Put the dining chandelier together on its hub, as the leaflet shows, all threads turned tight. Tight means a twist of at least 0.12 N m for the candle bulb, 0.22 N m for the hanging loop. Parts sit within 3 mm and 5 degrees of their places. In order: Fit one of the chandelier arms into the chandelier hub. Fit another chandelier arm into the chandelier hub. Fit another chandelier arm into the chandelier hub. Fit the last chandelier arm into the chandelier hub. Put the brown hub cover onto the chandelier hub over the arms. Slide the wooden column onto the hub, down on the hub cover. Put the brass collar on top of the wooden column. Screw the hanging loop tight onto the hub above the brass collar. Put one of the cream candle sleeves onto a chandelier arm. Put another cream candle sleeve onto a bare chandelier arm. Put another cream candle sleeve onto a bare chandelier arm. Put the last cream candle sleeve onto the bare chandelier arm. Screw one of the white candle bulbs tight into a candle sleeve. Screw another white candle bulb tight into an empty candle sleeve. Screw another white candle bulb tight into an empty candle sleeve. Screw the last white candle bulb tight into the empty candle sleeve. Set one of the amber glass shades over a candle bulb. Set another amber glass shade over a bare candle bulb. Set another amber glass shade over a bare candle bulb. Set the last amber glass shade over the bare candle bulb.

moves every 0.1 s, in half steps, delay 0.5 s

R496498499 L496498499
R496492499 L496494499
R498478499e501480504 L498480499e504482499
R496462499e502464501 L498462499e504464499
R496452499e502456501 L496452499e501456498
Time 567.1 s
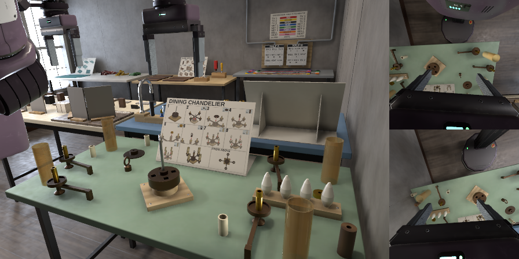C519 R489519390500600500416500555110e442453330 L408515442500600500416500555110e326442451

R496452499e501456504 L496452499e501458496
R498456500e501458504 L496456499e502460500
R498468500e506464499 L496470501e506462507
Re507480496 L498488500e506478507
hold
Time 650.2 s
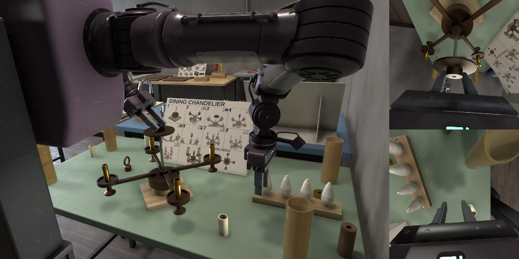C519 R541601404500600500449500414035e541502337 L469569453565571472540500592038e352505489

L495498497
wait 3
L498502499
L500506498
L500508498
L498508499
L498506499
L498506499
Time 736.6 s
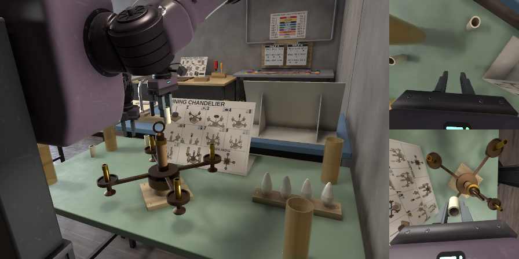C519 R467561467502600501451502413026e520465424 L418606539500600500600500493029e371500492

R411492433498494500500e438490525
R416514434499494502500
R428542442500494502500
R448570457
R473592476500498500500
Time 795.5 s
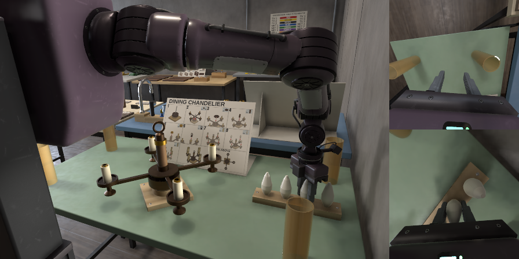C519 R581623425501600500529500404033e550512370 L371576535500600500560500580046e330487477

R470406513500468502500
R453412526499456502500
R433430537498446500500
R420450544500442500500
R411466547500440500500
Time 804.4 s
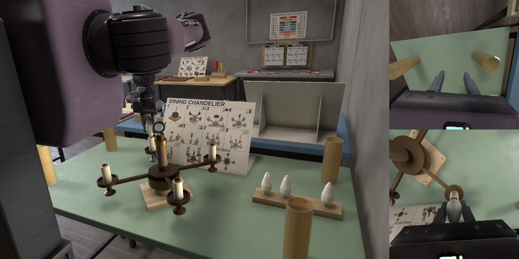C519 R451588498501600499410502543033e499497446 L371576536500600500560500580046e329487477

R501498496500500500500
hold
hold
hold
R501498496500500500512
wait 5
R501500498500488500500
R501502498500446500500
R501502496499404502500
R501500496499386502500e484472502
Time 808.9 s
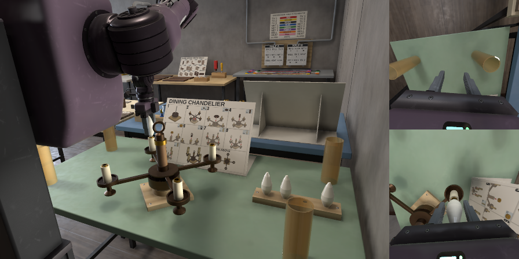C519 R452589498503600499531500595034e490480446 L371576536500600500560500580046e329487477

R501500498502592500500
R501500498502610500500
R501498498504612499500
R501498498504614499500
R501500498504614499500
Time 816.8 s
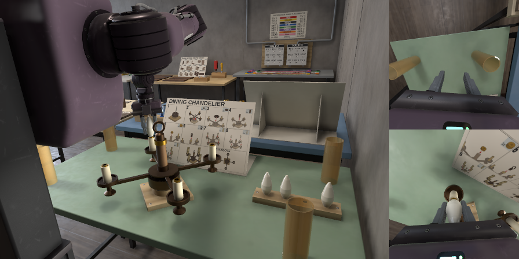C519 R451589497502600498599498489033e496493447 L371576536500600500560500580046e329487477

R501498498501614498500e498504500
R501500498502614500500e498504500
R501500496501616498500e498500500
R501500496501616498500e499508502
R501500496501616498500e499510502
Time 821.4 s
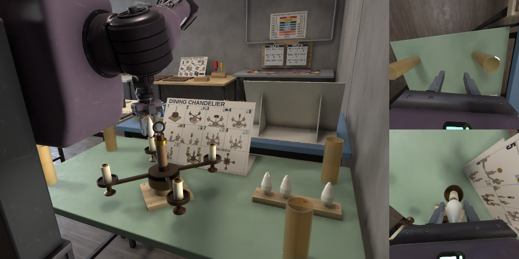C519 R451590498502600499568499573045e490482446 L371576536500600500560500580046e329487477

hold
R501498498500500500480
hold
hold
hold
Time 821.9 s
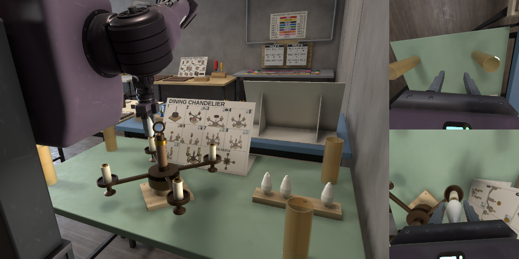C519 R451590498503600499525500597045e490481446 L371576536500600500560500580046e329487477

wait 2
R501500496500512500500
R501500496502550500500
R501500496502590500500
R501500496502606500500
R501500496502608500500
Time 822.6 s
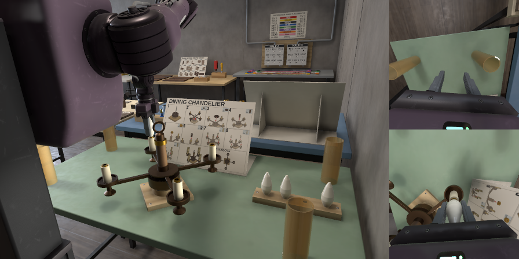C519 R452590498503600499525500597033e490481446 L371576536500600500560500580046e329487477

R501500498502608500500
R501500498502610500500
R501500496504610499500
R501498496503610497500e500518502
R501500498501608498500e496502501
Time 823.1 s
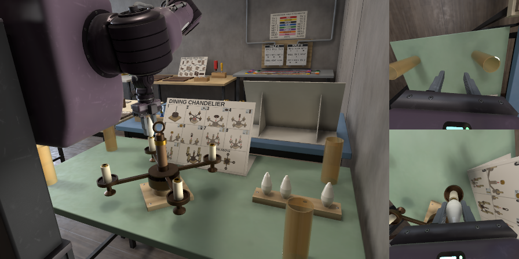C519 R451590498503600498580499560033e494488447 L371576536500600500560500580046e329487477

R501500498502608500500e494500501
R501498496503610497500e498500500
R501498496503610497500e500506500
R501500498502610500500e500504500
R501500498502610500500e499508502
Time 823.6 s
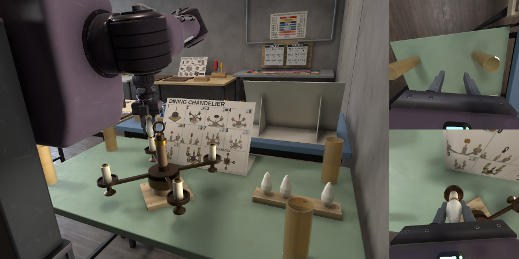C519 R451590498502600498592497462033e496493447 L371576536500600500560500580046e329488477

R501500498503608497500e499508502
R501500496503608497500e496502501
R501500496501610498500e496504501
R503500497502610500500e498502500
R503500495502608500500e500502500
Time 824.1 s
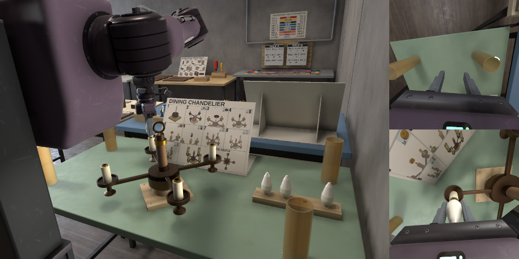C519 R451590498501600497514497401033e497494447 L371576536500600500560500580046e329487477

R503498495501606498500e498502500
R501500496501592498500
R499500496502572500500e497510503
R499500496500552500500e494496501
R499500496500534500500
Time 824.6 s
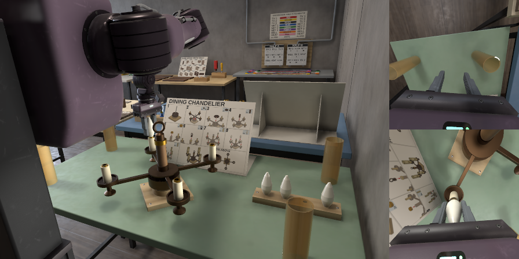C519 R451590498500600499417500444033e498494446 L371576536500600500560500580046e329488477

R499498496500518500500
hold
hold
hold
hold
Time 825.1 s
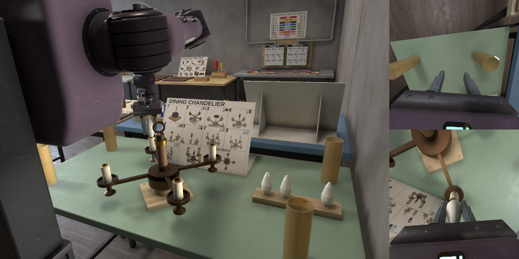C519 R452590498501600499400501498034e497494446 L371576536500600500560500580046e329488477

hold
R501498498500502502520
hold
hold
hold
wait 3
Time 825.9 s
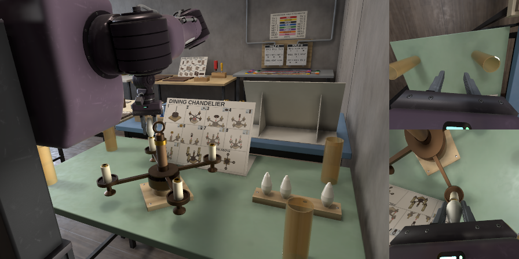C519 R451590498501600499400501502033e498494446 L371576536500600500560500580046e329488477

R501494496
R501486496500498500500
R501472498500496500500
R501458498502492500500e495466497
R501438498502486500500e490444494
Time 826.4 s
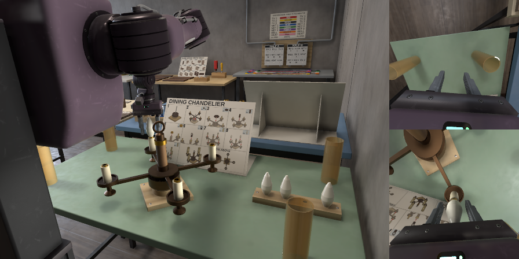C519 R451590498501600499400501503053e498494446 L371576536500600500560500580046e329488477

R501420496500480500500e487436491
R510410491500472500500e493424481
R525406484500464500500e507424471
R550424469500460500500e534442463
R575460455498456500500e559462457
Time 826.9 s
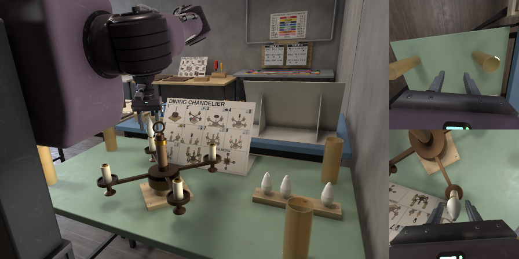C519 R451583498501600500400501498053e498486445 L371576536500600500560500580046e329487477

R592492448498456500500e571478454
R596512447500456500500e571490452
R594524446500456500500e572506451
R589526445500454500500
R590526447500454500500
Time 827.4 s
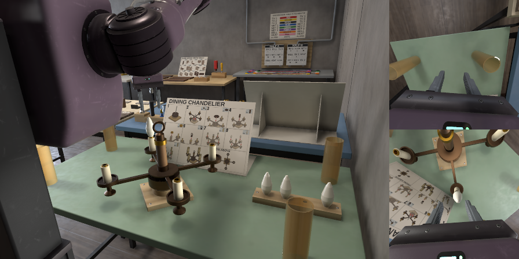C519 R459561493501600500406501467053e506469435 L370576535500600500560500580046e329487477

R592526446500456500500
R592526446500456500500
R594526446500456500500e552524442
R594526446500456500500e551530438
R592528446500454500500e546532435
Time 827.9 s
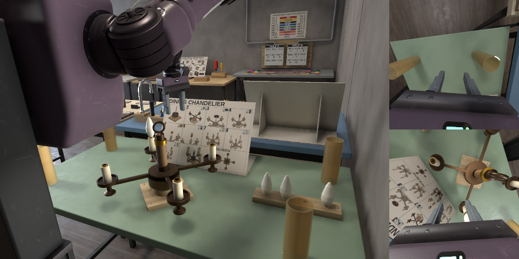C519 R487566478500600501431501428053e526469420 L371576536500600500560500580046e329488477

R592528446500454500500e541542434
R592526446500454498500e536540436
R592526446500456498500e529538435
R592526446500456500500e522538439
R592528446498454500500e518536440
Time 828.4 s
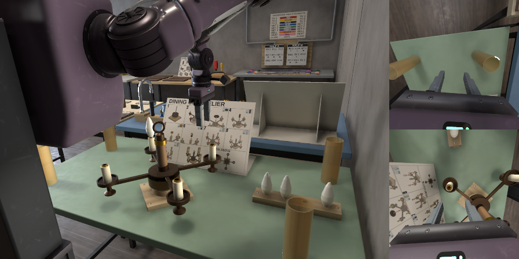C519 R510573465500600501463500407053e541475401 L371576536500600500560500580046e329487477

R592526448500454500500e513540445
R592526448500454498500e508534451
R590526447500454498500e505530453
R590524447500454500500e503528460
R590526447500454500500e502528465
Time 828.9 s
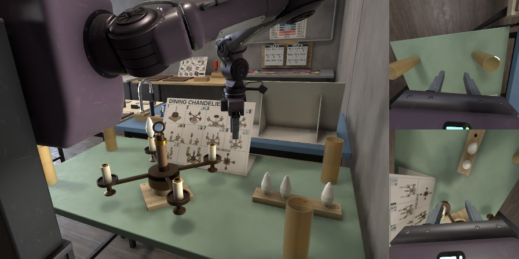C519 R535581451499600500504500400053e549486381 L371576535500600500560500580046e329487477

R590526449500454498500e501524477
R590526449500456498500e501518485
R590524449500458500500
R590526447500460500500
R581526453500466498500
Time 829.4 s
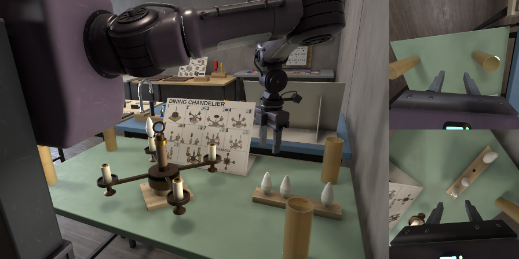C519 R560588437499600499546500411053e551495368 L371576535500600500560500580046e329488477

R569528460500474498500e504512517
R549530472501482498500e502518518
R526532481500488498500
R512524491
hold
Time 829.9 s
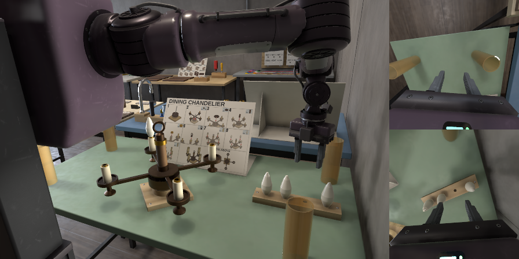C519 R585596423499600499576500435053e551499365 L371576535500600500560500580046e330487477

R498498499502500500500
hold
hold
R496508501
R494524501
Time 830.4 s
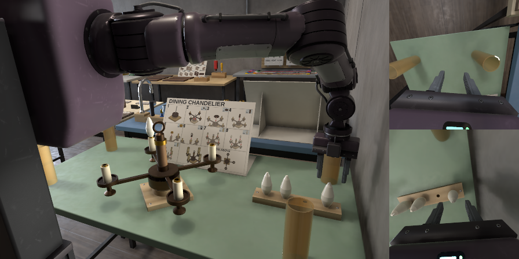C519 R595604418500600498584499445053e551502368 L371576535500600500560500580046e330487477

R494540501502500500500
R496554499
R496558499
R498554499
R498542499
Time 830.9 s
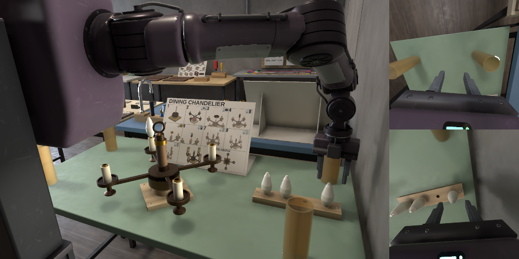C519 R595606418500600499584500445053e551502369 L371576535500600500560500580046e330487477

R498530499500500500500
R498516499
hold
hold
hold
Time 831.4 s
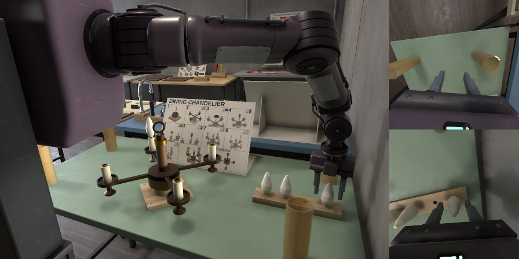C519 R594620418500600500584500445053e551507375 L371576535500600500560500580046e330487477

hold
hold
R496496501
hold
hold
R498498499500500500472
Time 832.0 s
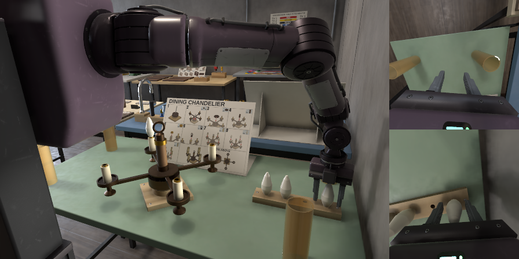C519 R594624418500600500584500445053e551508376 L371576535500600500560500580046e330487477

hold
hold
hold
hold
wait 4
R498490499
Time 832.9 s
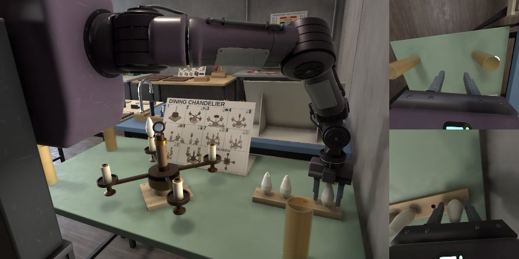C519 R594623419500600500584500445035e551508376 L371576535500600500560500580046e330487477

R498478499
R498462499
R498446499
R494426499500494500500
R490410502500484500500
R478404512500468500500
R458408523500452500500
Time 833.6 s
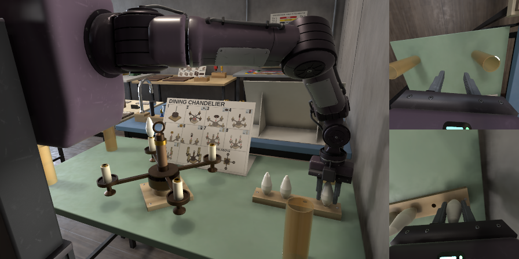C519 R594619419500600500584500445033e551506374 L371576535500600500560500580046e330487477

R438424534500442500500
R423442546500438502500
R414460552499438502500
R410474553498438500500
R406480554500438500500
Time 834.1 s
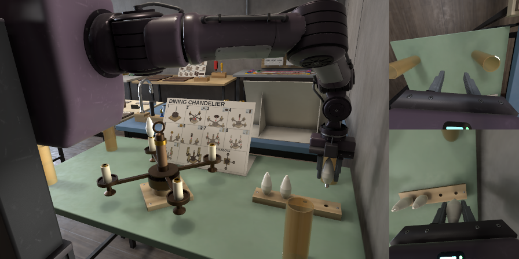C519 R591599421500600501592500461033e550501363 L371576535500600500560500580046e330487477

R406484552502438501500
R408484554502438501500
R408484554500438502500
R406482554500438502500
R407482556500438502500e495470571
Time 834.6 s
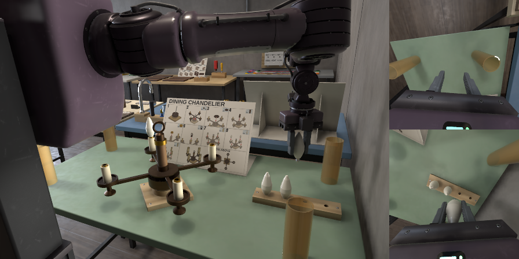C519 R569586434500600500598500519033e551498366 L371576535500600500560500580046e330487477

R408484554500438502500e489460579
R410482553500440500500
R410482551500440500500e479468581
R410484551500440502500e471462583
R419492547500450502500e471474575
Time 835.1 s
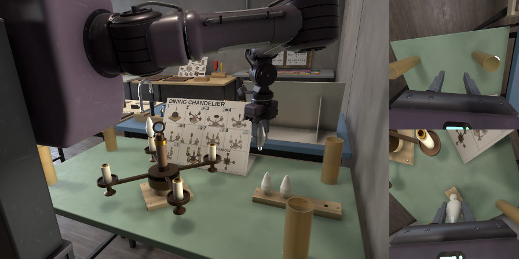C519 R544582449499600500570500571033e551494380 L371576535500600500560500580046e330487477

R433502537500464502500e471488567
R455512526500478502500e480498546
R480518509502490500500
R496516501502496500500
R500512498
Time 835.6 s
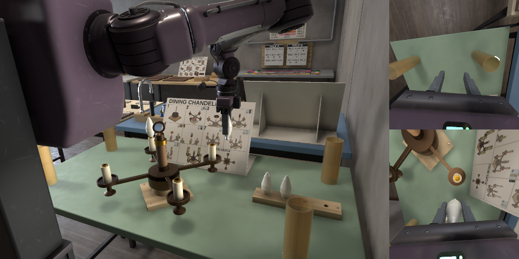C519 R519578464499600499521501598033e545485401 L371576535500600500560500580046e329487477

R500508498
hold
hold
hold
hold
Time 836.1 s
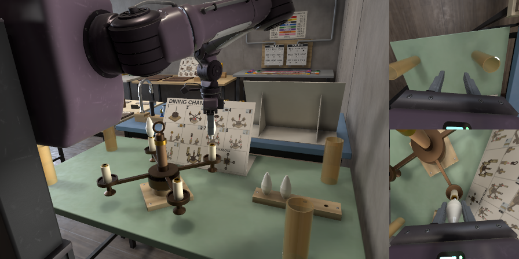C519 R511582469499600499506501600033e542486407 L371576536500600500560500580046e329487477

hold
hold
R503500495
hold
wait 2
R501502498
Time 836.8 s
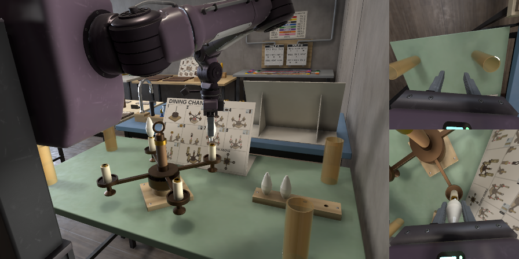C519 R511583469499600500506500600033e542486407 L371576535500600500560500580046e329487477

R503506495
R503508495
R501510496
R501510496
R501508498
R500508498
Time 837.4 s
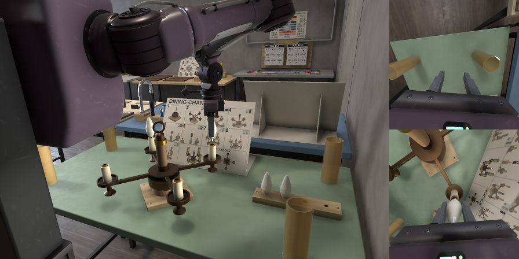C519 R511583469499600500506501600033e542486407 L371576535500600500560500580046e329487477

R500510498
R501508498
hold
hold
R499502496500546500500
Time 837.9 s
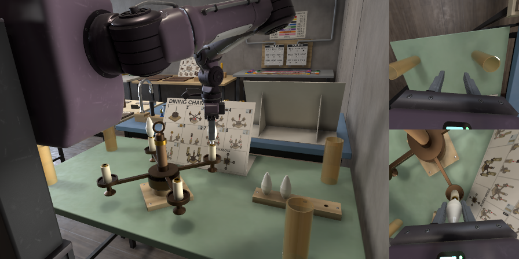C519 R512586469499600500506501600033e542488408 L371576536500600500560500580046e329487477

R499502496500594500500
R499502496500612500500
R499502496500612498500
R501502496500612498500e499514504
R501502496500614498500
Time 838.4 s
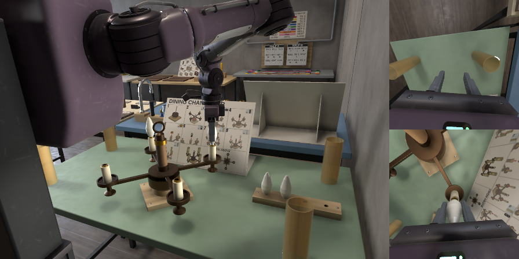C519 R512587469499600499510501599033e542489408 L371576535500600500560500580046e329487477

R501502496500614498500e496498507
R501502496499614496500
R499502496497612497500e495500512
R499502496497612497500e496496509
R501502496497612497500
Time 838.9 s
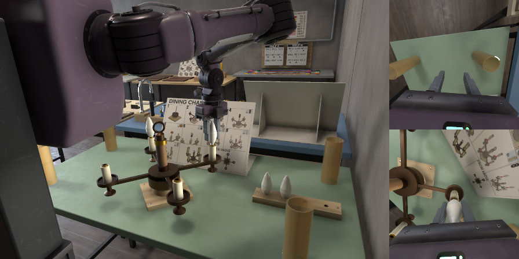C519 R512587469498600499591502542033e544493407 L371576536500600500560500580046e329488477

R501502496497614497500e496502509
R501502496497614497500e496498509
R501502494497612497500
R501502494497612497500e493498512
R501502494498612499500e496492507
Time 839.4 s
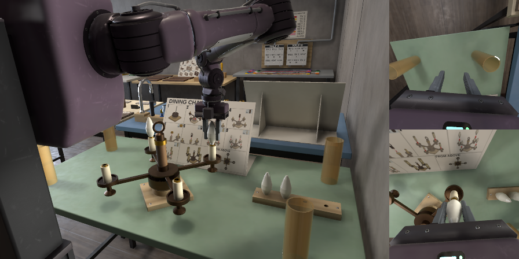C519 R512588469498600499574501433033e544493407 L371576536500600500560500580046e329487477

R499502494498612499500
R499502496498612499500e498500507
R501502496498612499500
R501502496498612499500e499508504
R501502496498612499500e494498510
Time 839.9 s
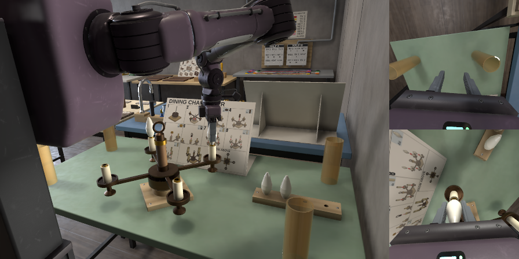C519 R512588469499600499488499401033e543492407 L371576535500600500560500580046e329487477

R501502496498612499500e496496507
R501502496498612499500
R501502496498612499500
R501502496498614499500e499512504
R501502496498606499500
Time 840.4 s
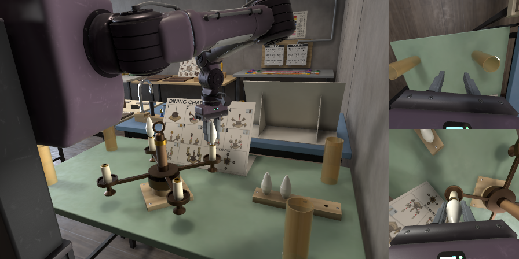C519 R512588469498600499408498462033e543493407 L371576535500600500560500580046e329487477

R501502494498564499500
R501502494500522498500
hold
hold
R501498498500500500500
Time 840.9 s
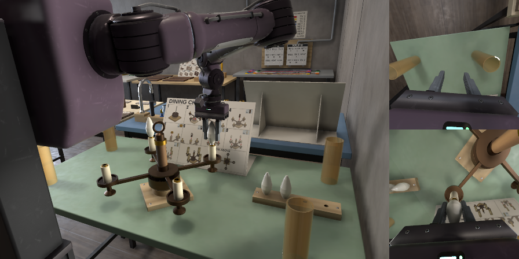C519 R511588469498600500421498562033e544496406 L371576536500600500560500580046e329488477

hold
hold
hold
R501498498500500500512
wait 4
R499500496
R499500496500496500500
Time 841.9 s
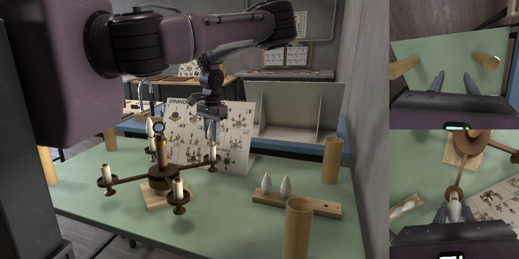C519 R511588469497600500435498576033e544496406 L371576536500600500560500580046e329488477

R499500496500460498500
R501502496500414498500
R501502496500390500500e493484512
R501500498500384502500
R500498498502384501500
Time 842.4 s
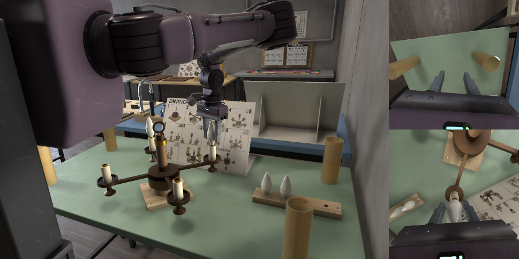C519 R511588469498600500434499575045e544496406 L371576536500600500560500580046e329488477

R500498498502384501500e492482510
R500498498502382501500
R501498498502384500500
R500500498502384500500e489478513
R500498498500384502500
